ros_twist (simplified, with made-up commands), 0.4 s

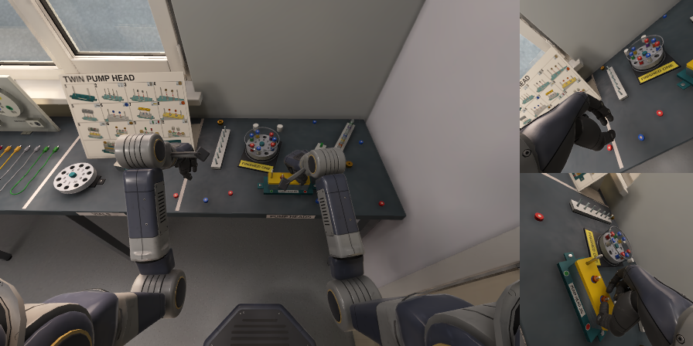R 545 -120 55, 10 -18 -98, 87 49 0, 9, tips 18 30 107, 18 64 108, 7 43 69, -10 41 60, -22 40 54. L 502 207 134, -1 0 -100, -100 0 1, 14, tips 15 -32 125, 24 -61 126, 6 -62 126, -10 -40 66, -21 -39 59. Base. Head 0 52. Camera 109 0 636, 61 0 -79, 0 -100 0

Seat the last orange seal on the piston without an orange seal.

right_twist: {linear: {x: -0.005, y: -0.001, z: 0.012}, angular: {x: 0.12, y: 0.08, z: 0.00}}
right_gripper: {position: 0.009}
right_thumb: {thumb_x: 0.000, thumb_y: 0.000, thumb_z: 0.000}
right_index: {index_x: 0.000, index_y: 0.000, index_z: 0.000}
right_middle: {middle_x: -0.002, middle_y: 0.000, middle_z: 0.007}
right_ring: {ring_x: -0.001, ring_y: 0.001, ring_z: 0.011}
right_little: {little_x: -0.002, little_y: 0.000, little_z: 0.005}
left_twist: {linear: {x: 0.000, y: 0.000, z: 0.000}, angular: {x: 0.00, y: 0.00, z: 0.00}}
left_gripper: {position: 0.014}
left_thumb: {thumb_x: 0.000, thumb_y: 0.000, thumb_z: 0.000}
left_index: {index_x: 0.000, index_y: 0.000, index_z: 0.000}
left_middle: {middle_x: 0.000, middle_y: 0.000, middle_z: 0.000}
left_ring: {ring_x: 0.000, ring_y: 0.000, ring_z: 0.000}
left_little: {little_x: 0.000, little_y: 0.000, little_z: 0.000}
cmd_vel: {linear: {x: 0.000, y: 0.000}, angular: {z: 0.000}}
head: {pan: 0.00, tilt: 0.00}
